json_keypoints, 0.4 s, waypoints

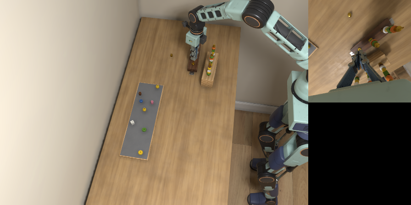R 546 -232 84, 0 0 -100, -44 -90 0, 1. Base. Camera 483 1000 1468, 13 -55 -83, -98 -18 -3
{"arm": {"points": [545.5, -232.3, 203.9, 550.7, -222.7, 83.9, 541.4, -241.7, 83.9]}, "base": [0.0, 0.0, 0.000]}

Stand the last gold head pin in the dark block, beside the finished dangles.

{"arm": {"points": [545.5, -232.3, 203.8, 554.4, -215.1, 83.8, 537.6, -249.3, 83.8]}}
